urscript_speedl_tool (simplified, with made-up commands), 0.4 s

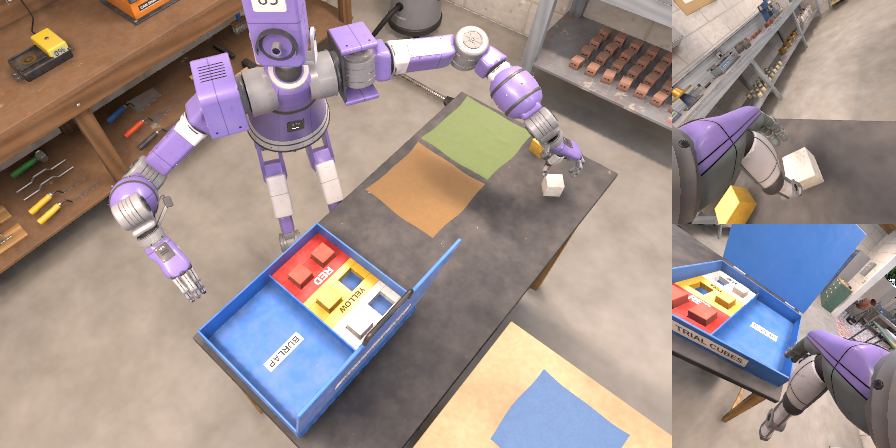R -438 1121 594, 0 100 0, 67 0 -74, 96, tips 15 -12 123, 21 106 124, 4 106 125, -13 107 122. L 603 1213 962, 0 100 0, -100 0 -2, 66, tips 15 -6 125, 24 -87 126, 6 -87 125, -10 -40 66. Base. Camera 1300, -5 83 55, 100 6 0

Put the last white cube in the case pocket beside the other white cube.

right: speedl(in_tool([0.000, 0.000, 0.000, 0.00, 0.00, 0.00]), a=5)
right: rq_move(0)
right: set_thumb([0.000, 0.000, 0.000])
right: set_index([0.000, 0.000, 0.000])
right: set_middle([0.000, 0.000, 0.000])
right: set_ring([0.000, 0.000, 0.000])
left: speedl(in_tool([0.003, 0.001, 0.079, 0.00, 0.00, 0.24]), a=5)
left: rq_move(79)
left: set_thumb([0.000, 0.000, 0.000])
left: set_index([0.000, 0.000, 0.000])
left: set_middle([0.000, 0.000, 0.000])
left: set_ring([0.000, 0.000, 0.000])
set_base([0.000, 0.000, 0.000])
